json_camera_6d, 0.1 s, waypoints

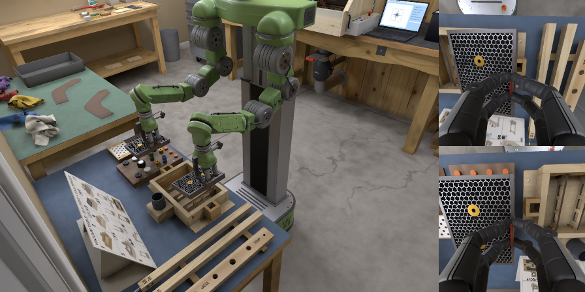R -311 -10 1420, 6 80 59, 65 42 -63, 0, tips 18 -6 146, 18 7 146, -18 6 145, -18 -6 145. L -51 129 1182, 5 79 61, 66 43 -62, 0, tips 18 5 145, 18 -8 146, -18 -8 146, -18 5 144. Base. Camera 1663, -6 -80 -60
{"right": {"position": [-0.311, -0.010, 1.420], "rotation": [0.755, -0.426, 0.499, 0.653, 0.417, -0.632], "gripper": 0.000, "thumb": [0.018, -0.006, 0.146], "index": [0.018, 0.007, 0.146], "middle": [-0.018, 0.006, 0.145], "ring": [-0.018, -0.006, 0.145]}, "left": {"position": [-0.051, 0.129, 1.182], "rotation": [0.752, -0.431, 0.499, 0.657, 0.432, -0.617], "gripper": 0.000, "thumb": [0.018, 0.005, 0.145], "index": [0.018, -0.008, 0.146], "middle": [-0.018, -0.008, 0.146], "ring": [-0.018, 0.005, 0.144]}, "base": [0.000, 0.000, 0.000]}

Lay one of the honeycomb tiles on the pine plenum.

{"right": {"position": [-0.311, -0.012, 1.419], "rotation": [0.750, -0.431, 0.501, 0.658, 0.413, -0.630], "gripper": 0.000, "thumb": [0.019, 0.031, 0.117], "index": [0.018, -0.041, 0.100], "middle": [-0.018, -0.040, 0.104], "ring": [-0.018, 0.041, 0.101]}, "left": {"position": [-0.057, 0.139, 1.196], "rotation": [0.758, -0.419, 0.500, 0.650, 0.551, -0.523], "gripper": 0.000, "thumb": [0.018, -0.025, 0.126], "index": [0.018, 0.043, 0.091], "middle": [-0.018, 0.042, 0.092], "ring": [-0.018, -0.036, 0.113]}, "base": [0.000, 0.000, 0.000]}
